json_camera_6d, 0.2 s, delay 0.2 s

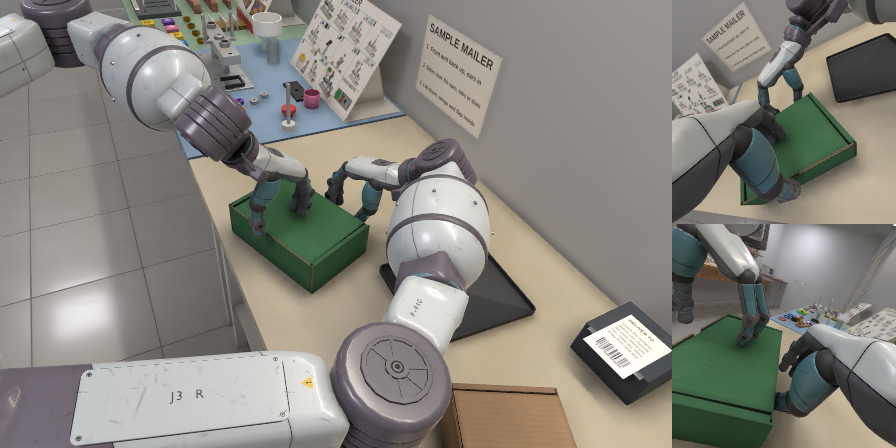R 17 -29 975, -41 65 65, -58 -73 36, 40, tips 22 28 154, 30 88 155, 5 88 154. L -105 -12 878, -10 77 63, -67 42 -61, 79, tips 22 -10 153, 30 -109 154, 6 -109 154. Base. Camera 690, 6 -73 -68
{"right": {"position": [0.017, -0.029, 0.975], "rotation": [-0.705, 0.230, -0.671, -0.581, -0.729, 0.362], "gripper": 0.040, "thumb": [0.022, 0.028, 0.154], "index": [0.030, 0.088, 0.155], "middle": [0.005, 0.088, 0.154]}, "left": {"position": [-0.105, -0.012, 0.878], "rotation": [0.736, 0.487, -0.471, -0.669, 0.417, -0.615], "gripper": 0.079, "thumb": [0.022, -0.010, 0.153], "index": [0.030, -0.109, 0.154], "middle": [0.006, -0.109, 0.154]}, "base": [0.000, 0.000, 0.000]}

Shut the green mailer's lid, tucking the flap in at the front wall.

{"right": {"position": [0.017, -0.029, 0.975], "rotation": [-0.705, 0.229, -0.671, -0.581, -0.729, 0.362], "gripper": 0.040, "thumb": [0.022, 0.028, 0.154], "index": [0.030, 0.089, 0.155], "middle": [0.005, 0.087, 0.154]}, "left": {"position": [-0.107, -0.010, 0.881], "rotation": [0.735, 0.487, -0.471, -0.666, 0.394, -0.633], "gripper": 0.085, "thumb": [0.021, -0.009, 0.153], "index": [0.030, -0.112, 0.154], "middle": [0.005, -0.116, 0.155]}, "base": [0.000, 0.000, 0.000]}
